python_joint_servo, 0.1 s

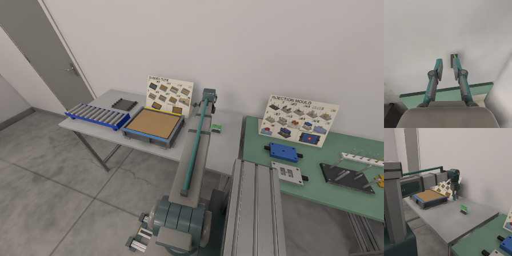R joints 84 96 87 87 0 -88 -84, 122 -657 134, 1 -13 -99, 1 -99 13, 24. Torso joints 656. Base. Camera -19 93 799, 23 -67 -70, -95 -32 0
arm.servo_j([1.460, 1.671, 0.087, 0.087, -0.007, -1.539, -1.471])
arm.gripper.move(0.024)
torso.move(0.656)
base.move(0.000, 0.000, 0.000)

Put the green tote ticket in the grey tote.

arm.servo_j([1.547, 1.662, 0.113, 0.113, -0.002, -1.637, -1.558])
